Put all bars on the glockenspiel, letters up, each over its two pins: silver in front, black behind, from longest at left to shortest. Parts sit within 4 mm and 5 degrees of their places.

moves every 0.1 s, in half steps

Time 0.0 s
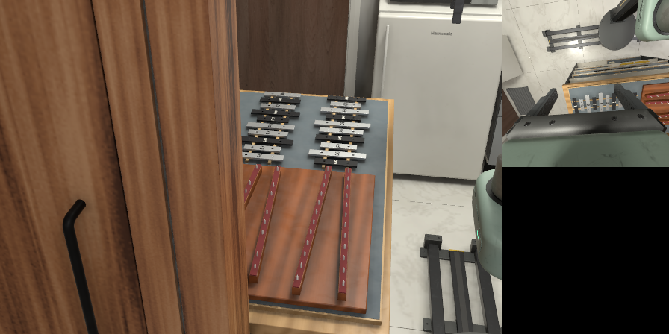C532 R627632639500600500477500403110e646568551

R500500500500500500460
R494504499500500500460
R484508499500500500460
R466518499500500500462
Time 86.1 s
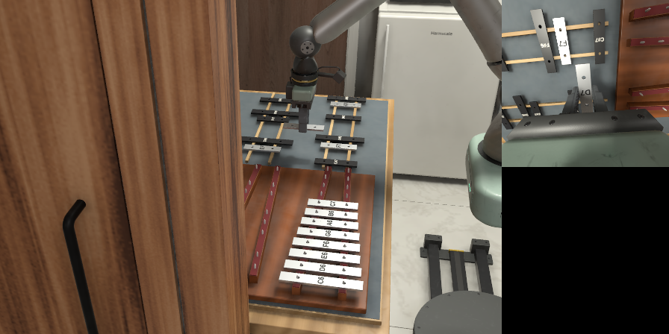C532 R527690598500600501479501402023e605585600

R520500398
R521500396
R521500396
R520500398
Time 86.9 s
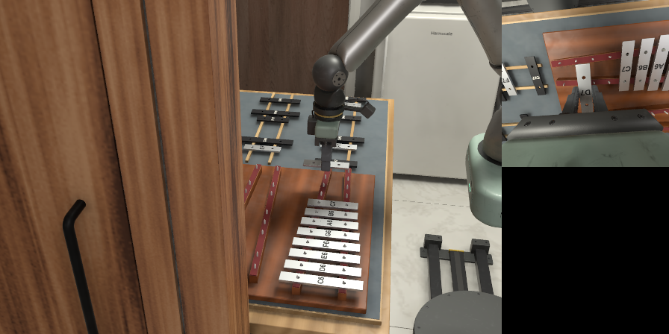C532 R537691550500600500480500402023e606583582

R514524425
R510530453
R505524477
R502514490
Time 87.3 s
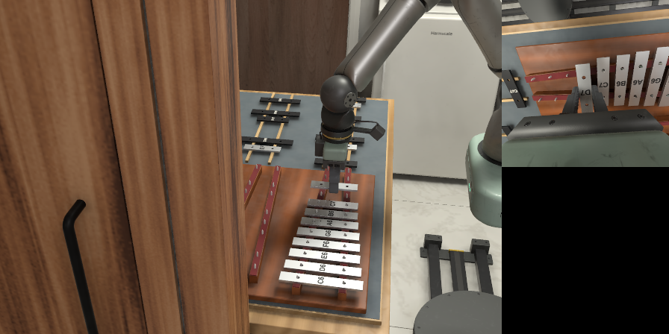C532 R540697538500600500480500402023e602585576

hold
hold
hold
R500506502
R502514502500502500500
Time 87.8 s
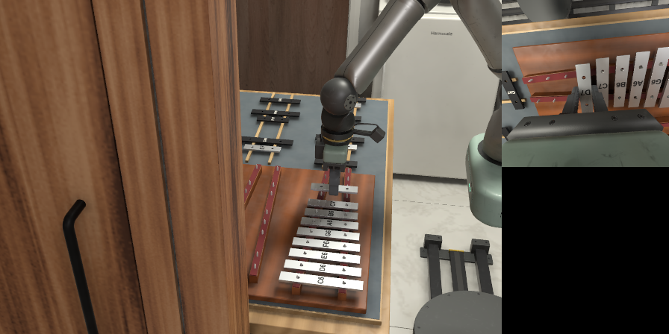C532 R540698537500600500480500402023e602586576

R502518500
R500518500
R500516500
R500512498
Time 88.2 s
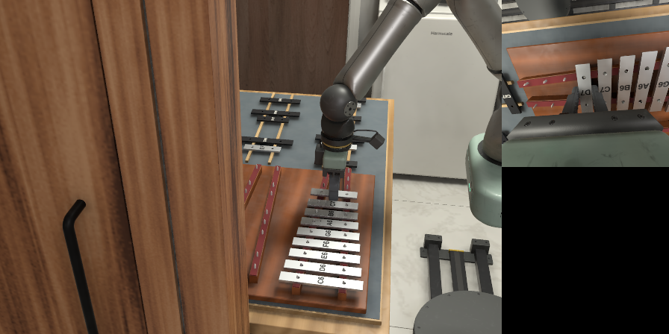C532 R540701538500600500479500402023e600587575

hold
hold
hold
R500500500502500500503
hold
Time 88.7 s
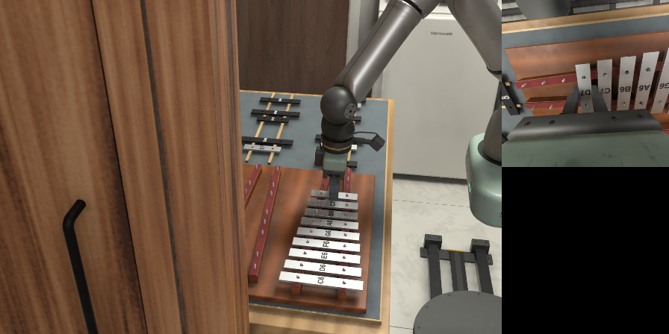C532 R540702537500600500479500402024e600587575

R500494500
R500482502
R496466509
R487450522
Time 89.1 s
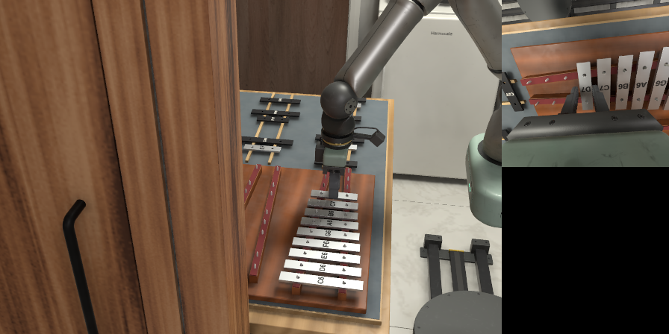C532 R540698538500600501479501402026e602586576

R474450543e512488531
R458468571
R448488589498500500505
R445496592
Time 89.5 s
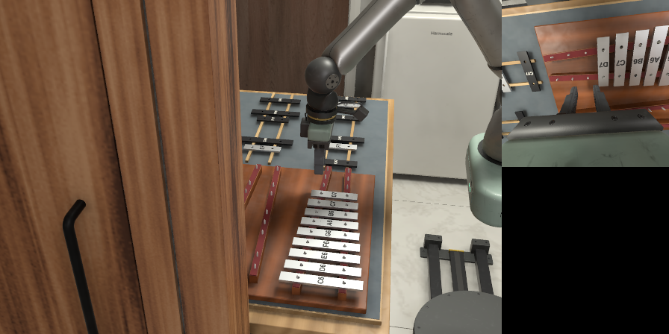C532 R533691550500600500479500402029e602585583

R445498594
R445500594
R445500594
R445500594
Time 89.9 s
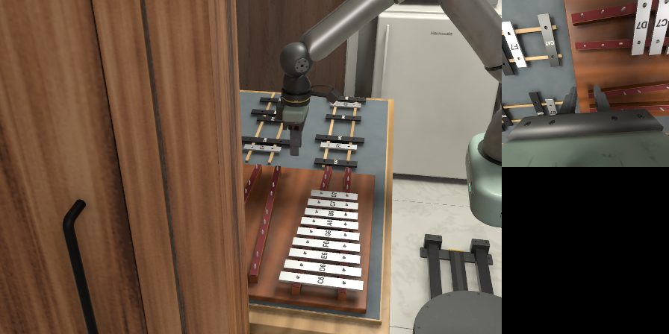C532 R520690571500600500479500402031e596590592

R445502594
R445502594
R445510590
R449530585
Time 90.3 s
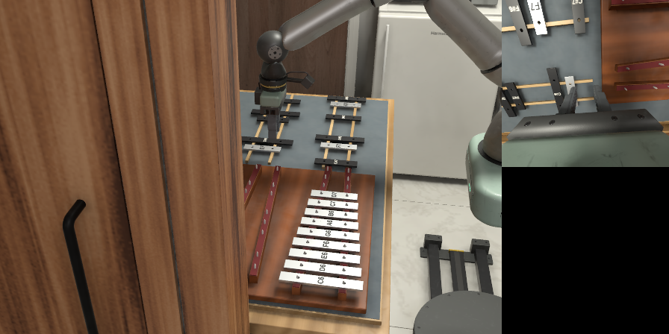C532 R506691594500600500479500402031e589598600

R461546567
R477554540502498500500
R490546516
R497528503
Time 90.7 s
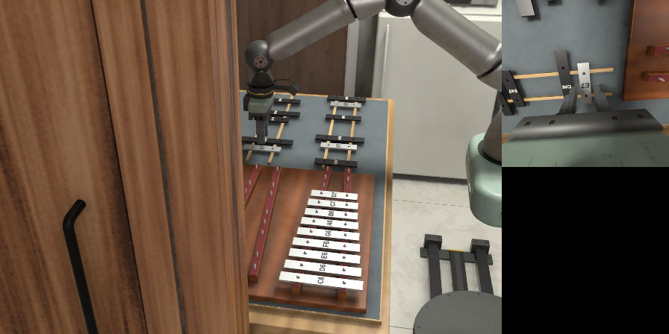C532 R500702604501600500480500402031e583607605

R500510500
R500504500
hold
hold
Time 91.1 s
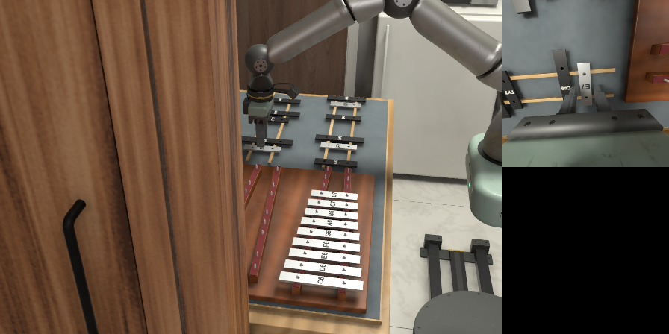C532 R500703605500600500480500402031e582608605

hold
R500508500
R500520498
R500524498500502500500
R500522500
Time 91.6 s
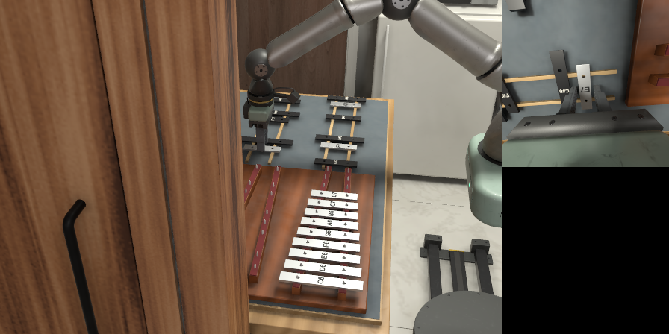C532 R500707604500600500480500402031e581609605

R500516502
R500510500
R500504500
hold
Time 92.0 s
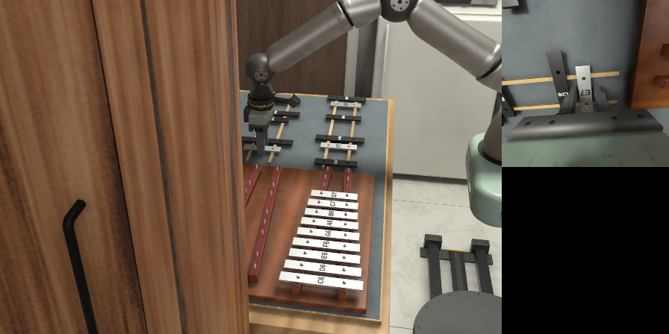C532 R500709604500600500479500402031e581610605

R500500500500500500497
hold
R500500500500500500497
hold
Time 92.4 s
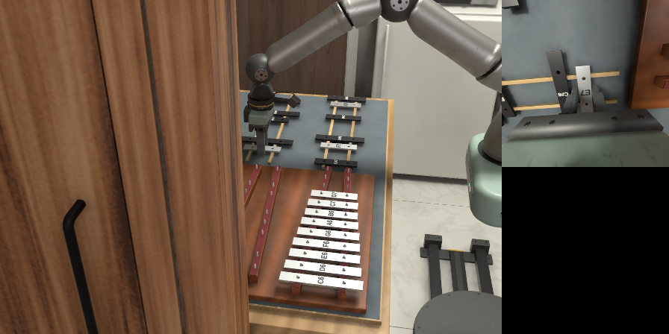C532 R500709604500600500479500402025e581610605

R500500500500500500497
hold
R500500500500500500497
hold
R500498500
R500490500
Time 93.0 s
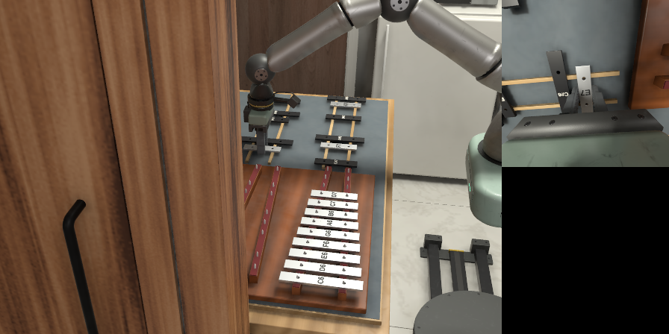C532 R500709604500600500479500402023e581610605

R500476500
R500454498
R504436493
R518428473e532458493
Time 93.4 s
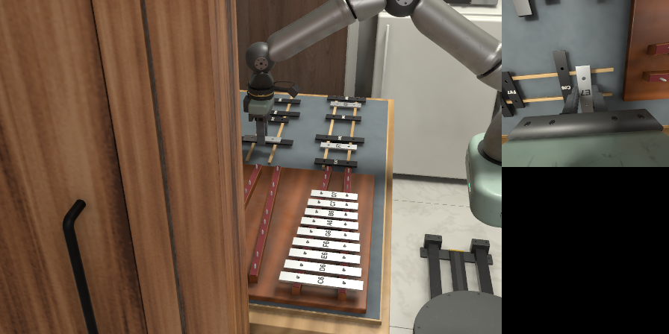C532 R500700604500600500479500402023e584606604

R535434450
R550458431
R557486416
R560498413
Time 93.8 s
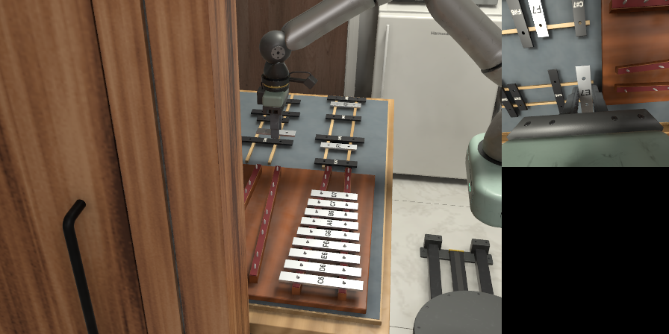C532 R509690592500600500479500402023e593594598

R562500415
R562500415
R560500415
R560498415
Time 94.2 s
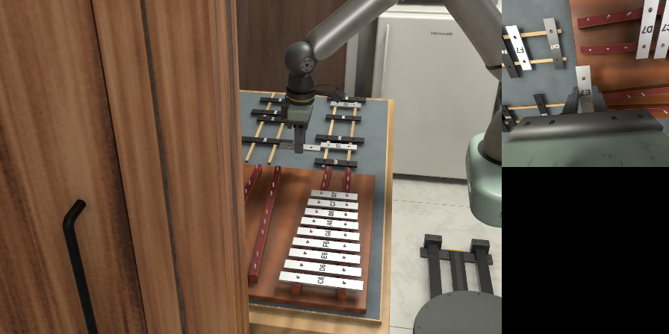C532 R524690570500600501479501402023e600587590

R560500415
R560506415498498500500
R556514420
R544524440
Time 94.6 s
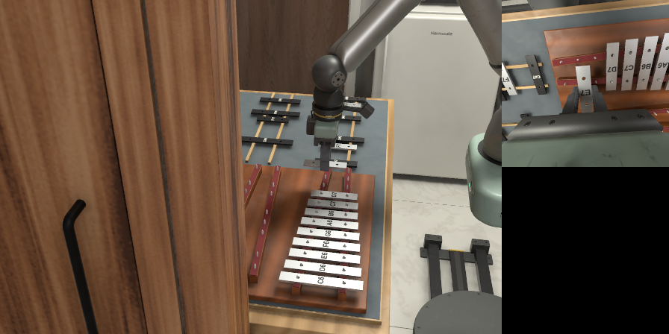C532 R538692552500600500480500402023e606582582

R529532461
R513526480
R504512493
R500504500
